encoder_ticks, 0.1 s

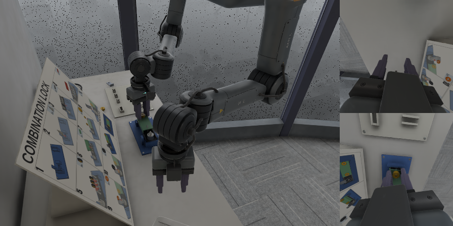R joints 9 3 -62 92 69 -100 67, 320 2 59, 0 0 -100, -96 -28 0, 26. L joints -11 0 15 111 17 -101 41, 347 365 90, 0 0 -100, 95 -32 0, 49. Torso joints 562. Base. Camera 494 698 595, -31 -74 -60, -93 37 2
2147,2085,1343,3098,2834,915,2805,26,1923,2052,2215,3312,2239,901,2512,49,562,0,0,2048

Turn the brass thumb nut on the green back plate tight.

2144,2084,1347,3100,2822,917,2787,26,1923,2052,2215,3312,2239,901,2512,49,562,0,0,2048
